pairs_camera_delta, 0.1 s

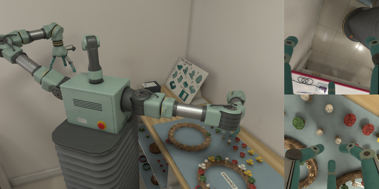R 490 227 1153, 0 88 48, 23 46 -86, 36, tips 0 -26 146, 23 13 146, -22 13 146. L -503 -164 1279, 1 88 47, 94 15 -30, 142, tips 0 82 147, 71 -41 147, -71 -41 147. Base. Camera 1657, -1 -88 -48

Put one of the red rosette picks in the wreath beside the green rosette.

R: position x=+55 y=+12 z=-19 rotation rx=-0.4 ry=-7.3 rz=-4.4 grip=+1 thumb thumb_x=+0 thumb_y=+0 thumb_z=+0 index index_x=+0 index_y=+0 index_z=+0 middle middle_x=+0 middle_y=+0 middle_z=+0 | L: position x=+0 y=+0 z=+0 | base forward=+0 left=+0 turn_left=+0.0
